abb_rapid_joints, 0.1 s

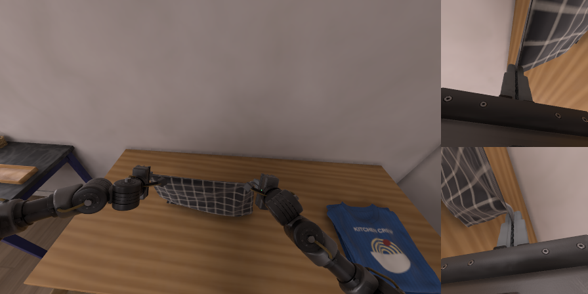R joints 23 20 -49 119 11 -72 -44, 559 -81 1101, 79 24 -56, 60 -11 79, 2. L joints 41 60 -68 125 -16 -75 0, 545 356 1100, 79 20 -57, -59 5 -80, 2. Torso joints 945. Base. Head 7 41. Camera 134 11 1649, 74 9 -66, 12 -99 0
T_ROB_R: MoveAbsJ [22.6,20.1,-49.4,118.8,11.1,-71.9,-44.1], vmax, fine, tool0;
T_ROB_R: g_MoveTo 2.0;
T_ROB_L: MoveAbsJ [41.0,59.9,-67.6,124.9,-15.5,-74.9,-0.1], vmax, fine, tool0;
T_ROB_L: g_MoveTo 1.9;
Set_torso [945.0];
Set_base [0.0,0.0,0.0];
Set_head [7.0,41.3];

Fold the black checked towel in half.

T_ROB_R: MoveAbsJ [22.0,21.7,-52.7,119.8,15.1,-71.8,-44.5], vmax, fine, tool0;
T_ROB_R: g_MoveTo 0.0;
T_ROB_L: MoveAbsJ [51.4,60.6,-94.2,125.7,24.6,-75.6,-23.8], vmax, fine, tool0;
T_ROB_L: g_MoveTo 0.0;
Set_base [-0.3,0.0,0.0];
